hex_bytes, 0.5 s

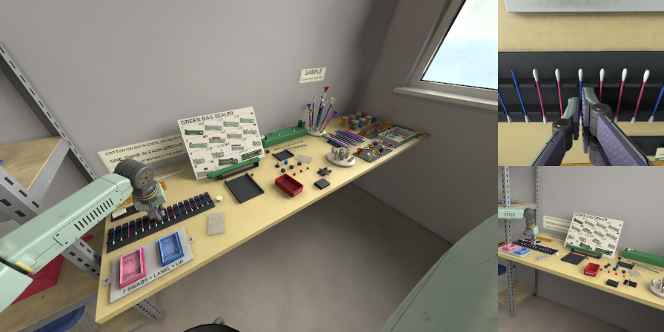R -342 525 405, -12 97 21, -86 0 -51, 1. Base. Camera 557, 0 59 80, 100 0 0

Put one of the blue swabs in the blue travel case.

8037F372C800800800FFD800800800
